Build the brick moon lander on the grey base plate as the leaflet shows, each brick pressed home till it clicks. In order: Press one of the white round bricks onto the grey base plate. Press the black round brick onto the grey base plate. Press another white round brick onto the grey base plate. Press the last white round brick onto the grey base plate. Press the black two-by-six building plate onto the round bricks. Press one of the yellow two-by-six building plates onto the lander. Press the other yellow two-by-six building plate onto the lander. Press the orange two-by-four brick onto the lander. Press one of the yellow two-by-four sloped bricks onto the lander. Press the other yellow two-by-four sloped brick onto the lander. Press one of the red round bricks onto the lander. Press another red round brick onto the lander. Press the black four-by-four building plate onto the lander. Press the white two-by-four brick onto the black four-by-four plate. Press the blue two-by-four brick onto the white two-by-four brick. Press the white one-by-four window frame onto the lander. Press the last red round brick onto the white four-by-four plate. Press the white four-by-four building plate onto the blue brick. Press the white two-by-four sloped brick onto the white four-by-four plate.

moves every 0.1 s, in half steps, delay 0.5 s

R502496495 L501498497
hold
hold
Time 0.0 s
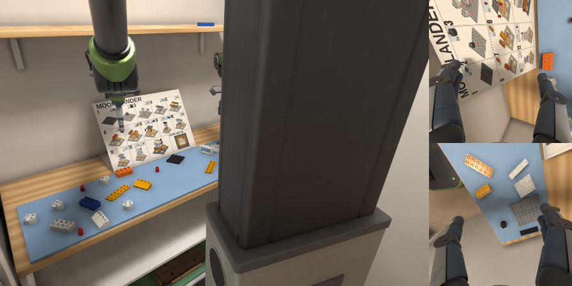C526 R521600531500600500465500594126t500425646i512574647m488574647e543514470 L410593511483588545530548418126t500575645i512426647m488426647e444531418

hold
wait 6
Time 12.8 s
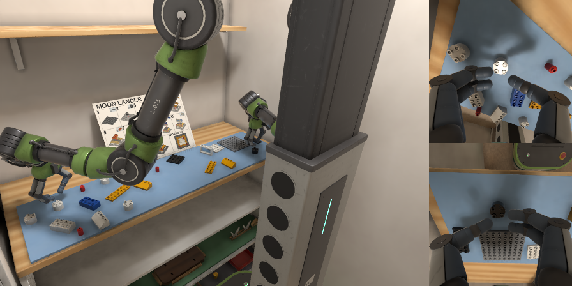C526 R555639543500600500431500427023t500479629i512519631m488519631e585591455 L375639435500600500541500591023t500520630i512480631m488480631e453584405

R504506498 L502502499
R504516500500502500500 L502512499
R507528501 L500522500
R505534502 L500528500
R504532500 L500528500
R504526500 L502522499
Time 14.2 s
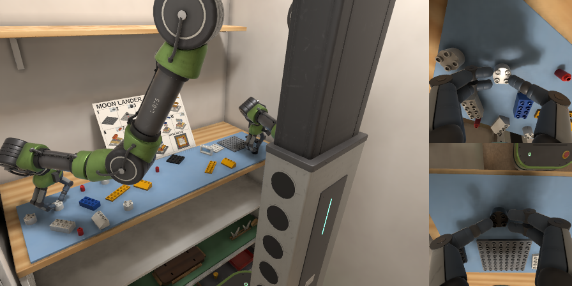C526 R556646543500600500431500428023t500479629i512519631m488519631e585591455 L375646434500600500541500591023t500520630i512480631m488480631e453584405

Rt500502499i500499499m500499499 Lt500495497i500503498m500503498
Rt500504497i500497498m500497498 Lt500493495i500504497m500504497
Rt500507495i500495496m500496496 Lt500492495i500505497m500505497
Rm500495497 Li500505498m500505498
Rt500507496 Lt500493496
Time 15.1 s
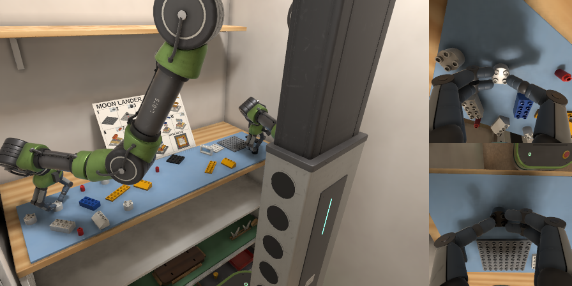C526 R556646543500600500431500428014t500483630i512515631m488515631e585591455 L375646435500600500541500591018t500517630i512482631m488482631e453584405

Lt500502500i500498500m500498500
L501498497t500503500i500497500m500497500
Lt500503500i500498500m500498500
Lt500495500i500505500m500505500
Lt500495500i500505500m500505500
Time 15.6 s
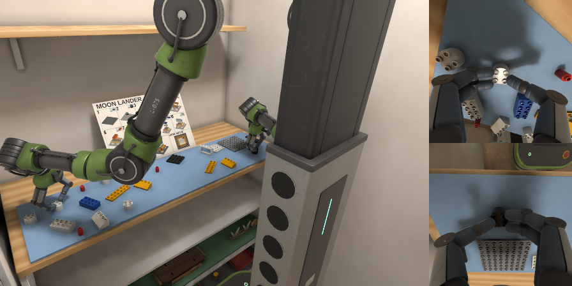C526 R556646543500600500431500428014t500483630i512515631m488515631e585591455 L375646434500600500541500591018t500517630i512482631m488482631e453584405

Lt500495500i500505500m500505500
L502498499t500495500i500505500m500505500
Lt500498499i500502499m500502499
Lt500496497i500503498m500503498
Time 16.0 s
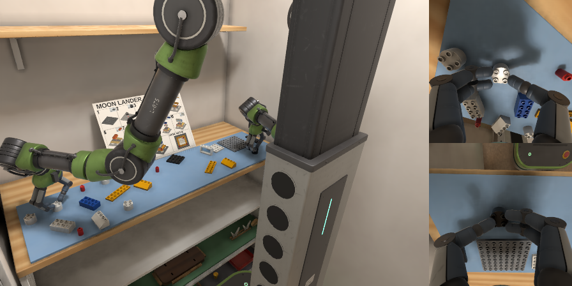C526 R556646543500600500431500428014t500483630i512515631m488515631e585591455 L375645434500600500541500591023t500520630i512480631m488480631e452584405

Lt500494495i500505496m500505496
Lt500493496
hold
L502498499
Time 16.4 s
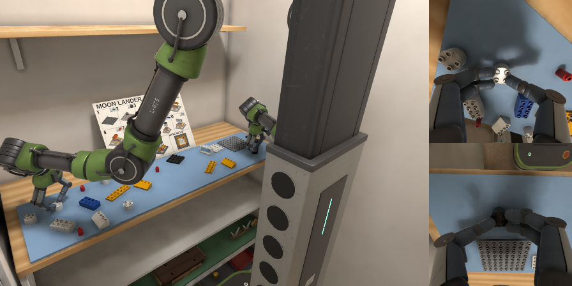C526 R556646543500600500431500428014t500483630i512515631m488515631e585591455 L375645434500600500541500591014t500516631i512484632m488484632e452584405

Rt500505498i500495498m500497499
hold
Rm500497498
hold
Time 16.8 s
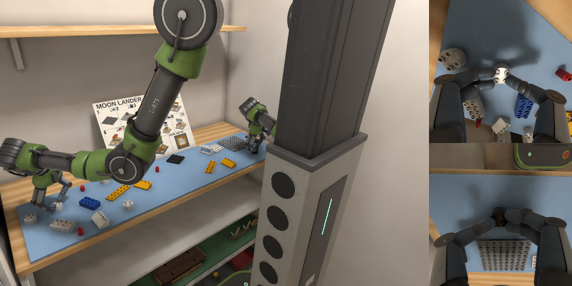C526 R556646543500600500431500428014t500483630i512515631m488515631e585591455 L375646434500600500541500591015t500516630i512484631m488484631e452584405

R501500502
R496494504
R488482513
R471462530
R449446550500502500500
R427450572
R414466583498504501500
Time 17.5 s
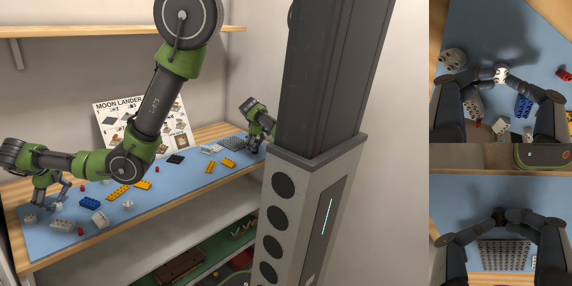C526 R556646543500600500431500428014t500483630i512515631m488515631e585591455 L375646434500600500541500591015t500516630i512484631m488484631e452584405

R412496584498504501500
R421518575501506502500
R443526555501506502500
R465522533t500506497i500495497m500496499
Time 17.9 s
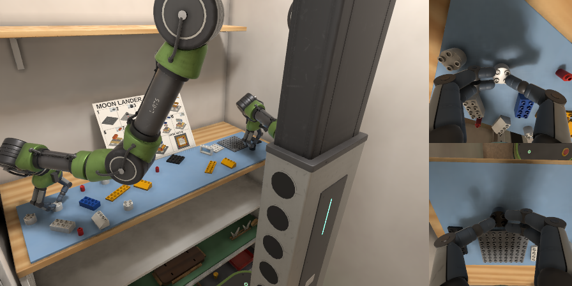C526 R551641547500600500430500428014t500483630i512515631m488515631e582592460 L375645434500600500541500591015t500516630i512484631m488484631e452584405

R486512516
Rt500505497m500497499
hold
hold
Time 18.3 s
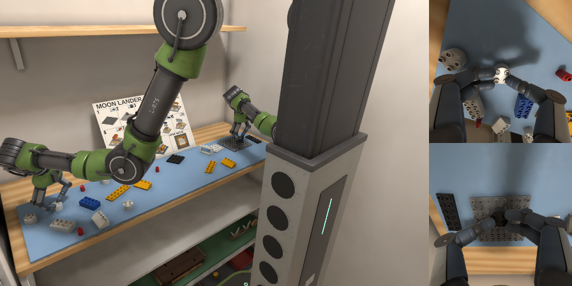C526 R536639562500600500428500430014t500483630i512515631m488515631e570592479 L374645434500600500541500591015t500516630i512484631m488484631e452584405

hold
hold
R500502500502500499500
R498504501
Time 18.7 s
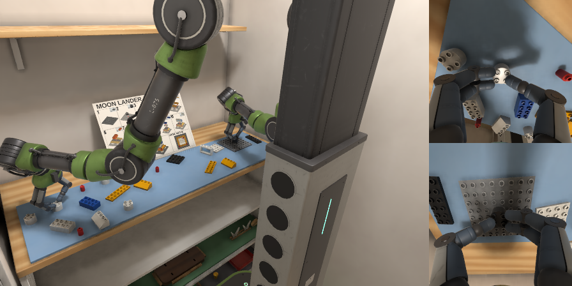C526 R533641565499600500427499431014t500483630i512515631m488514631e569592482 L375645434500600500541500591015t500516630i512484631m488484631e452584405

R498506501
R500506500503498501500
R502506499
R502506499
R502504499500500500500
R502504499
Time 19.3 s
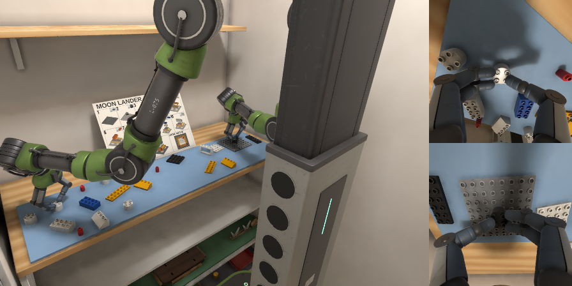C526 R532642565500600501427500431014t500483630i512515631m488514631e569592482 L375645434500600500541500591015t500516630i512484631m488484631e452584405

R502504499
R502508499
R504514498
R504518498497500499500t500506497m500496498
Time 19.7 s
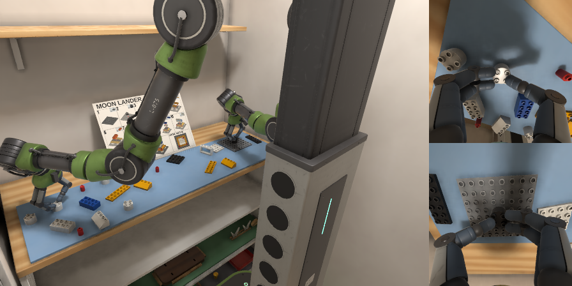C526 R532643565500600501428501431014t500483630i512515631m488514631e569592481 L375645434500600500541500591015t500516630i512484631m488484631e452584405

R504524496t500507497i500494497
R504526496 Lt500492495i500505498m500505498
hold
Ri500494498m500495498
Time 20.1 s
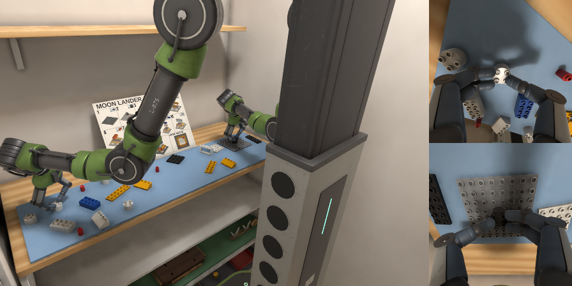C526 R532643566500600501428501431015t500483629i512515631m488514631e569592481 L375645434500600500541500591015t500516630i512484631m488484631e452584405

hold
R504522496
hold
hold
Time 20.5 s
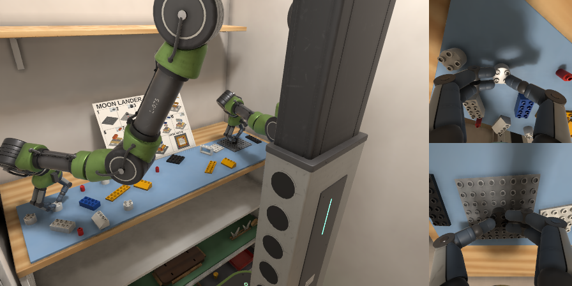C526 R532645566500600501428501431015t500483628i512515630m488515630e569592482 L375646434500600500541500591015t500516630i512484631m488484631e452584405

R503510496498500501500t500503499i500497499m500497499 L508492507
R502502499500500500500t500500501i500499500m500499500 L521484514
R502498499t500498500i500502500m500502500 L547468535500502500500
R502494499t500498500i500503500m500503500 L575452556501504502500
R502484499t500498500 L605442580501508502500
R504468498 L625438594501510502500
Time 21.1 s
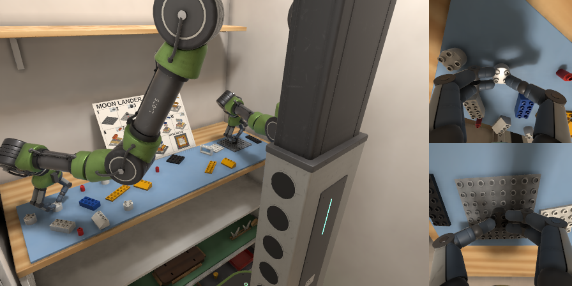C526 R532645566500600502428501431015t500484628i512516630m488515630e568592482 L375646434500600500541500591015t500516629i512484631m488484631e452584405

R510438488i500502500m500502500 L636436602502512499500
R519412475t500499501m500502501 L641440604502514499500
R536414446 L641450604501516497500
R553432418498498501500t500498501 L641464604501518497500
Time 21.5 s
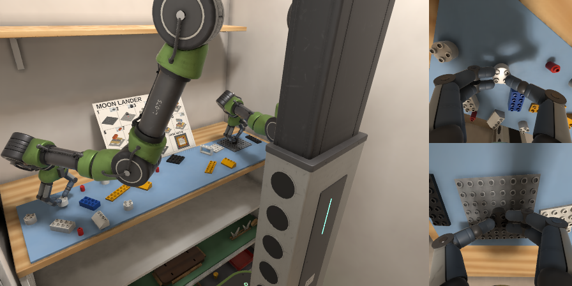C526 R532644566501600502428502431018t500482628i512517630m488517630e569592481 L382641440500600500543500590015t500516629i512484631m488484631e461587406

R570462394t500499501 L642478605501520497500
R579482380 L642490605503522496500
R582494374497502499500 L642496605503524496500
R582498374 L640500606504522498500
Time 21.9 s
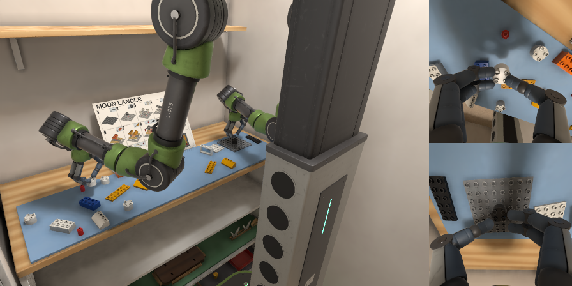C526 R534634564500600502428502431021t500481628i512519630m488519630e570592479 L404630457499600500549500587015t500516629i512484631m488484631e475591407

R576500384497504499500 L640500606502522499500
R565500398498504501500 L640502606502520499500
R548500427498504501500 L640502606501520497500
R530500453 L641502608503518496500
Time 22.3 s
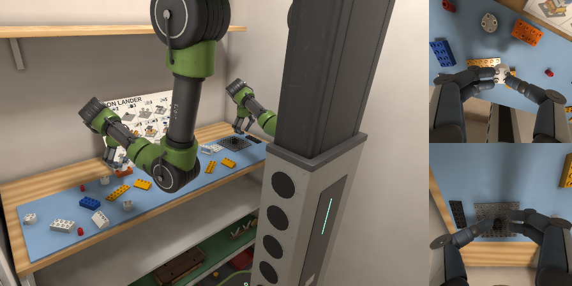C526 R545628547500600501428501430023t500480629i512520630m488519630e582592462 L427627474500600500558500581015t500516629i512484631m488484631e482592407

R515500477 L640500609503516496500
L640500609504514498500
L641500608504512498500
L640502606502510499500
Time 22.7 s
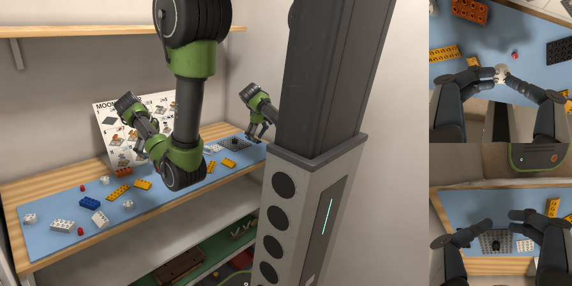C526 R557628528500600501427500432023t500480630i512520630m488519630e594588446 L450627492500600500568500573015t500516629i512484631m488484631e485592410

L640508606
R501498497500502500500 L641516608501504497500
L641528608
L641540608
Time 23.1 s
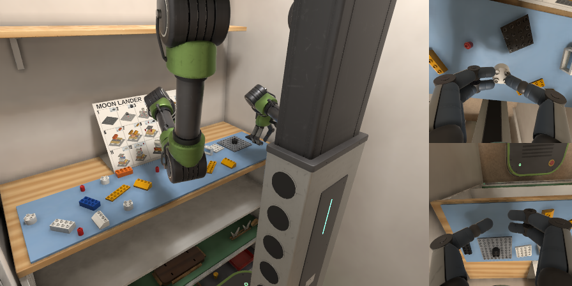C526 R559628524500600500426500432023t500480630i512520630m488519630e596587443 L472627509501600501574499567015t500516629i512484631m488484631e486591419

L639546607504498498500
L638550605
L627548597504496498500t500493496i500506497
L612544585504496498500
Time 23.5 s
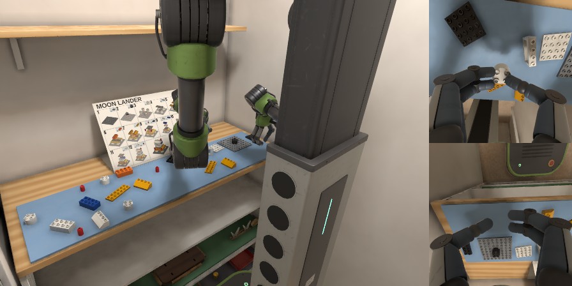C526 R560628524500600500426500433023t500480630i512520630m488519630e596587443 L495629527502600501577498564015t500516629i512484631m488484631e490587432

L580534561
L550522538
L522512518503498501500
L508504507
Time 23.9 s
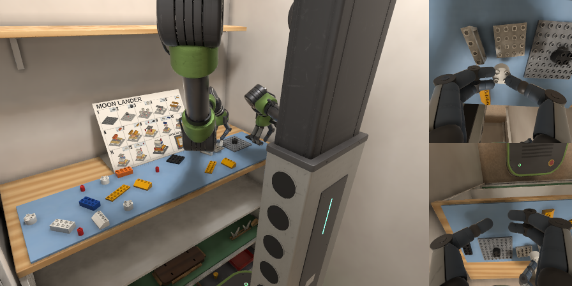C526 R560628524500600500426500433023t500480630i512520630m488519630e596587443 L518636544502600501576498564015t500516629i512484631m488484631e497579448

hold
hold
hold
hold
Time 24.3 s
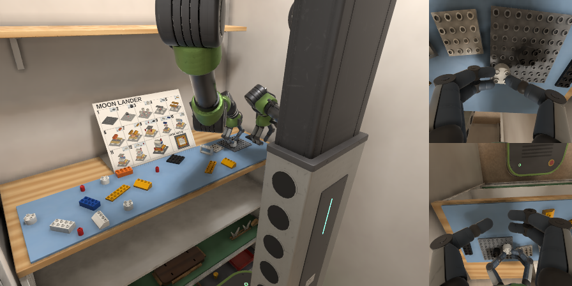C526 R560628524500600500426500433023t500480630i512520630m488519630e596587443 L531642554503600501575497566015t500516629i512484631m488484631e502571458

hold
L498498496
R498498496 L496498497
hold
hold
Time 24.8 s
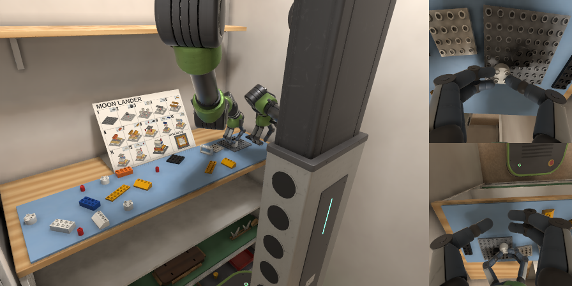C526 R560628524500600500426500433023t500480630i512520630m488519630e596587443 L532642555502600502575497566015t500516629i512484631m488484631e503571458

hold
L503498496497500504500
L504498494496500504500
L504500496496500504500
L503502496
L501502497
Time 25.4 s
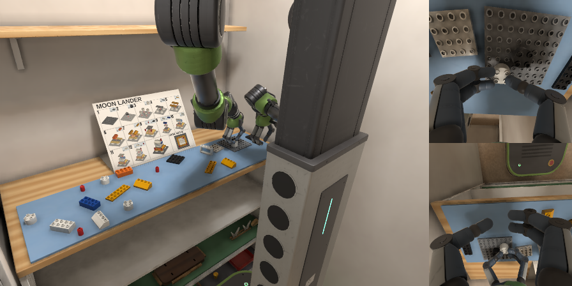C526 R559627524500600500426500433023t500480630i512520630m488519630e596587443 L531642555502600502575497566015t500516629i512484631m488484631e503571458

L499504498
hold
L499504498
L498504496
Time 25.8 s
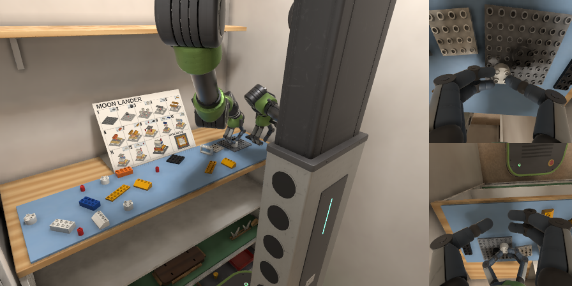C526 R559627524500600500426500433023t500480630i512520630m488519630e596587443 L532642555500600500575500566015t500516629i512484631m488484631e503570459

L500508496
L499514494498500501500
L498520492
L497526490
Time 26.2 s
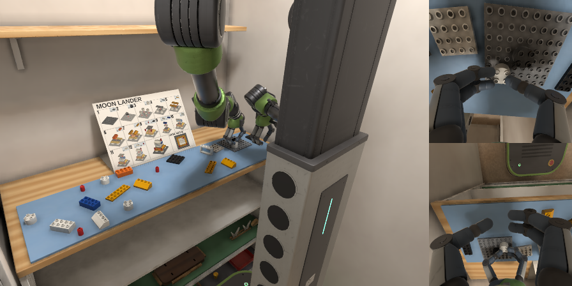C526 R559627524500600500426500433023t500480630i512520630m488519630e596587443 L532643555500600500575500566015t500516629i512484631m488484631e503569460

L496530488496500502500
Lt500494498m500507497
L496528488
R498500501
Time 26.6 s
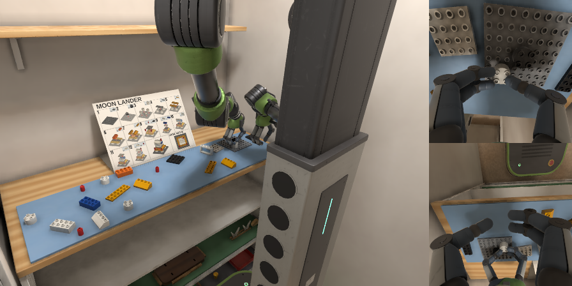C526 R559627524500600500426500433023t500480630i512520630m488519630e596587443 L532644555500600500575500566015t500516629i512484631m488484631e504569460

R498500501
hold
hold
L498514492498500501500t500497499i500503499m500503499
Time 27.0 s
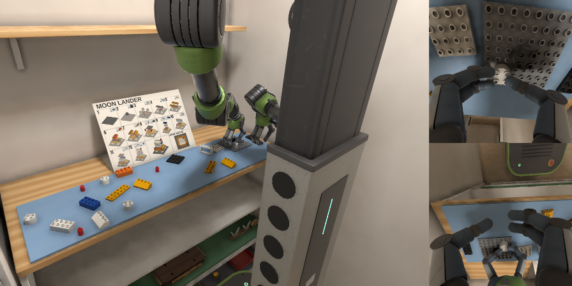C526 R559627524500600500426500433023t500480630i512520630m488519630e596587443 L532645555500600500575500566015t500516628i512484630m488484630e504568461

L498500496500500500500t500499500i500501500m500501500
L499498498t500502500i500498500m500498500
L499494498
L501482497t500502500i500498500m500498500
L497466495
R494498492 L489434487500498500500t500502501i500499500
R481498485500502500500 L472404476500496500500t500502501
